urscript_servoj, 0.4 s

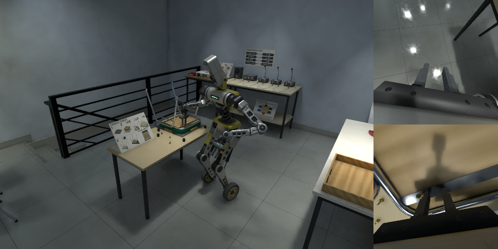R joints -48 27 39 121 -136 88 67, 143 -453 712, 0 0 -100, -99 -15 0, 30. L joints -22 55 -19 128 -164 56 41, 329 269 720, 52 -7 -85, -14 -99 0, 34. Torso joints 374. Base. Camera 1457 1481 1720, -52 -75 -40, -82 57 0
servoj([-0.8421, 0.4694, 0.6756, 2.1153, -2.3678, 1.5384, 1.1765]) # right
rq_move(186) # right
servoj([-0.3876, 0.9551, -0.3365, 2.2331, -2.8606, 0.9736, 0.7171]) # left
rq_move(177) # left
set_torso([0.374])
set_base([0.000, 0.000, 0.0000])

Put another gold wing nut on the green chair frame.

servoj([-0.8384, 0.4786, 0.6084, 2.1672, -2.4023, 1.5438, 1.1718]) # right
servoj([-0.3874, 0.9551, -0.3365, 2.2323, -2.8600, 0.9728, 0.7168]) # left
set_base([0.000, 0.000, -0.0002])
